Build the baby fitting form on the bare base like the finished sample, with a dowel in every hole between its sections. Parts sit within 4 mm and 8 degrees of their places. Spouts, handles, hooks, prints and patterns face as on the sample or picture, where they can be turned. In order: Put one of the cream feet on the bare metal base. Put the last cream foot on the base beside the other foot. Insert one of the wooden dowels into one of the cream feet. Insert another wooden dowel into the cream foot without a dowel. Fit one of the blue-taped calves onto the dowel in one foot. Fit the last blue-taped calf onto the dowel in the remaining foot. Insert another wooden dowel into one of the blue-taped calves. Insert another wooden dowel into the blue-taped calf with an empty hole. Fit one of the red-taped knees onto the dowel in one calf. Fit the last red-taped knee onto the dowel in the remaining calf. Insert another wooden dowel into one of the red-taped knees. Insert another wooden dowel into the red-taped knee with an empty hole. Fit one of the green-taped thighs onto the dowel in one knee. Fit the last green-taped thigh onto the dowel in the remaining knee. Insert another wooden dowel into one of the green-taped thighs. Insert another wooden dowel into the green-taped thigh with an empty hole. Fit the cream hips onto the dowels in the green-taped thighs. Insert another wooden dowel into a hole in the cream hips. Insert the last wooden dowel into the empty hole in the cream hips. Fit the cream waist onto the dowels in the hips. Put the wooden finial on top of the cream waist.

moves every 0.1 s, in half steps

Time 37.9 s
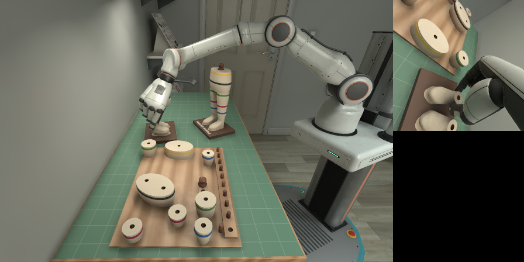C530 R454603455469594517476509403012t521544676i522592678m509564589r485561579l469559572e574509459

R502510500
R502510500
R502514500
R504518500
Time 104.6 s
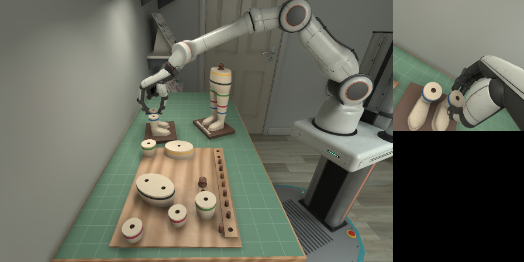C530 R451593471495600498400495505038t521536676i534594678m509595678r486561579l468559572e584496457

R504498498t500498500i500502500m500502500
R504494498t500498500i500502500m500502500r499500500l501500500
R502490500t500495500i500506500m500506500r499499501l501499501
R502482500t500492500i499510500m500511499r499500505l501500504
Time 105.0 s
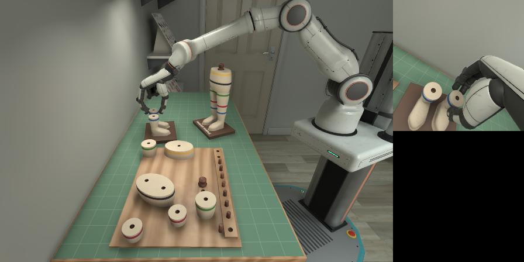C530 R451592471495600498400495505046t521532676i534599678m509600678r486560580l468559572e584496457

R502470500t500494500m500509499r500498505l501498505
R502460500m500504500r500497509l502497509
R502462498i500501500r500497507
R502474498r500501505l500500504
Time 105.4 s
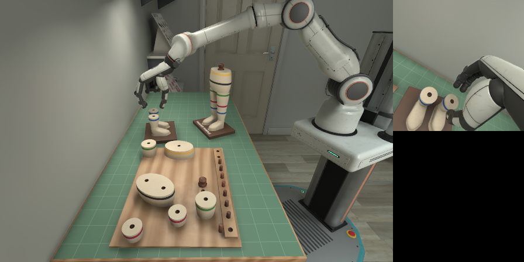C530 R451585471495600498400495505057t521527676i533606678m509606678r486557590l470556582e585494457

R502486500r500500503l500500503
Rr500500503
hold
Rr500499502l501500501
R504496498
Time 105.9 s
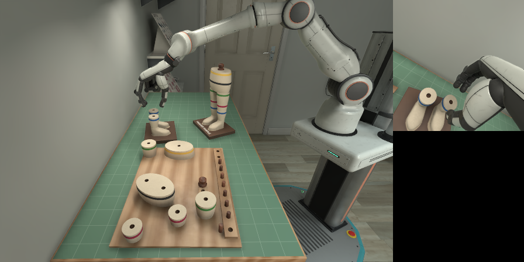C530 R451584471495600498400495505057t521527676i533606678m509606678r486558593l470556584e586494457

R508488501
R518480504
R539480512500502498500
R559490519501508494500
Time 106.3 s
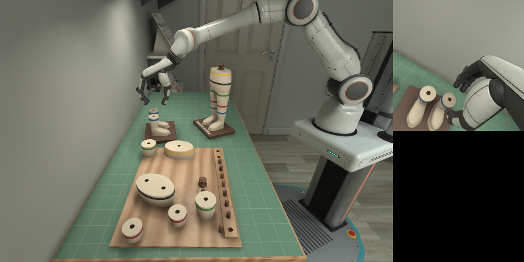C530 R455581472496600498400496506057t521527676i533606678m509606678r486557594l470556584e589490457

R568512524499518490500
R568538524497526486500
R557562519498530482500
R543574516498532480500
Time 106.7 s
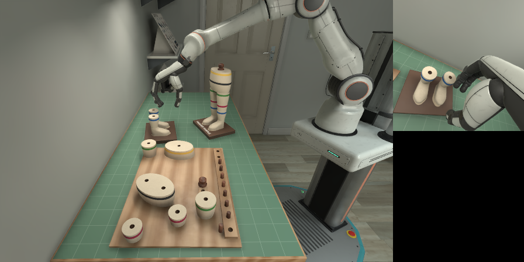C530 R469588477504600496403505523057t521527676i533606678m509606678r486557594l470556584e595486457

R529580511498532480500
R515572507498530482500
R510556505497522486500
R506534503499514492500
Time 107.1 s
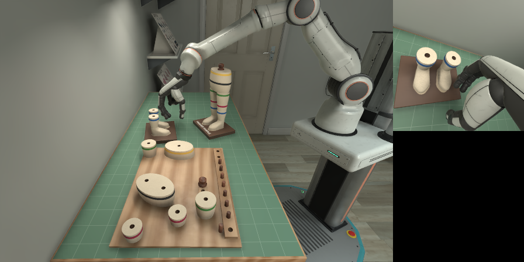C530 R474604478516598491412518543057t521527676i533606678m509606678r486557594l470556584e588492457

R504514500500508496500
hold
R502500498
hold
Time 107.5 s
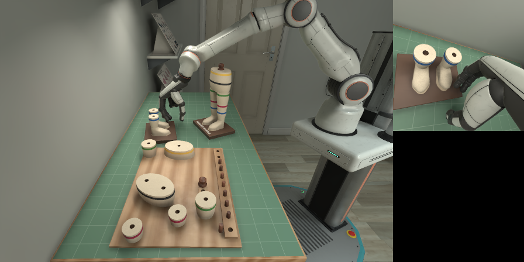C530 R474606478517598490413520546057t521527676i533606678m509606678r486557594l470556584e587493457

hold
hold
R502500500
R502504500
R502508498
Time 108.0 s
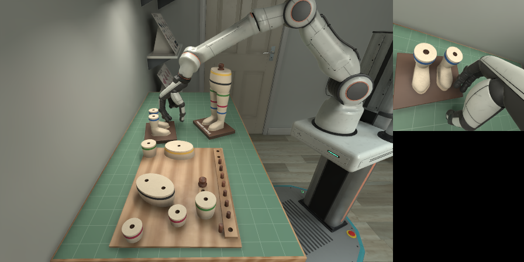C530 R474607478517598491413520546057t521527676i533606678m509606678r486557594l470556584e587493457

R504508496
R504506496
R505500494500500500500
R507498491
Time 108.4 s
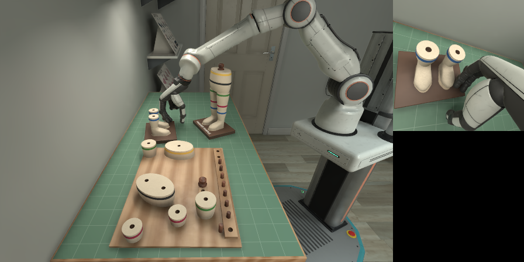C530 R475608477518598490414520546057t521527676i533606678m509606678r486557594l470556584e586493456

R507496491
R507498493
hold
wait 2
R502498496i501499500
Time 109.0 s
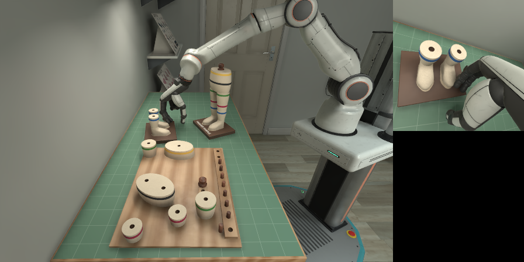C530 R475608476517598491414520546058t521527676i533607678m509606678r486557594l470556584e587493456

R503498494
R505498494
R505498494
R503498494
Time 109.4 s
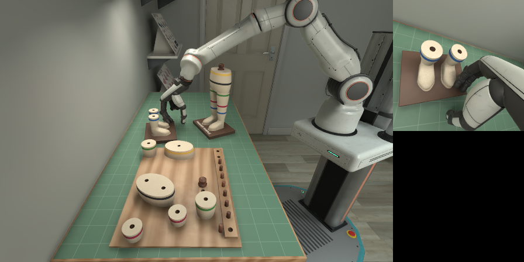C530 R476608475517598491414520546058t521527676i534607678m509606678r486557594l470556584e587492455

hold
hold
hold
R502496496
